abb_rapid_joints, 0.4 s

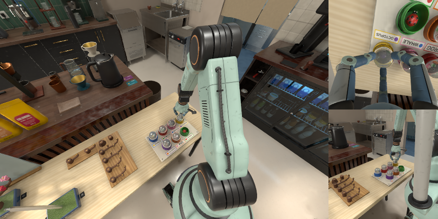R joints 25 33 116 7 24 -110, 380 -192 70, 0 0 -100, 20 98 0, 41, tips 0 -27 146, 24 15 146, -25 15 146. Torso joints 289. Base. Camera 35 169 754, 52 -34 -78, -54 -84 0
MoveAbsJ [25.5,33.3,116.2,6.9,24.2,-109.8], vmax, fine, tool0;
g_MoveTo 40.8;
Set_thumb [0.0,-27.4,146.1];
Set_index [24.5,14.6,146.0];
Set_middle [-25.5,14.6,145.9];
Set_torso [289.3];
Set_base [0.0,0.0,0.0];

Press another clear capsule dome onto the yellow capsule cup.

MoveAbsJ [25.4,35.4,115.5,7.4,22.9,-110.2], vmax, fine, tool0;
g_MoveTo 26.0;
Set_thumb [0.0,-12.8,140.7];
Set_index [5.5,3.7,137.5];
Set_middle [-7.4,4.1,138.5];
Set_base [-0.1,0.0,0.0];
